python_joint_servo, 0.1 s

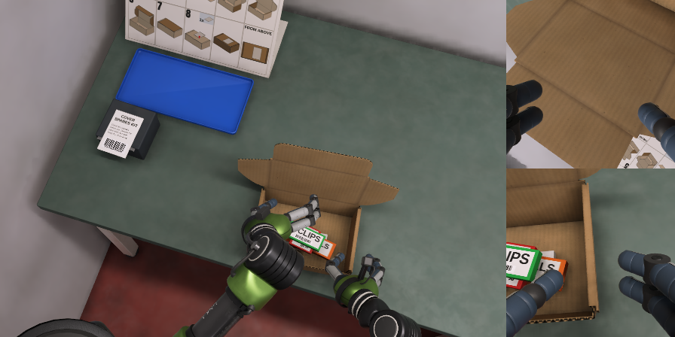R joints -10 -29 110 50 -44 58, 418 -122 969, 69 -1 -72, -1 -100 0, 44, tips 0 -31 145, 12 30 147, -12 30 147. L joints -35 -12 124 -34 -93 -37, 477 37 1111, 70 -35 -63, 1 88 -48, 76, tips 0 47 146, 12 -46 146, -12 -46 147. Torso joints 823. Base. Camera 127 52 2218, 35 7 -94, 19 -98 0
right.servo_j([-0.168, -0.506, 1.925, 0.874, -0.772, 1.018])
right.gripper.move(0.044)
right.move_thumb(0.000, -0.031, 0.145)
right.move_index(0.012, 0.030, 0.147)
right.move_middle(-0.012, 0.030, 0.147)
left.servo_j([-0.614, -0.201, 2.159, -0.592, -1.619, -0.644])
left.gripper.move(0.076)
left.move_thumb(0.000, 0.047, 0.146)
left.move_index(0.012, -0.046, 0.146)
left.move_middle(-0.012, -0.046, 0.147)
torso.move(0.823)
base.move(0.000, 0.000, 0.000)

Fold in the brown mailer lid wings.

left.servo_j([-0.587, -0.088, 2.112, -0.419, -1.766, -0.184])
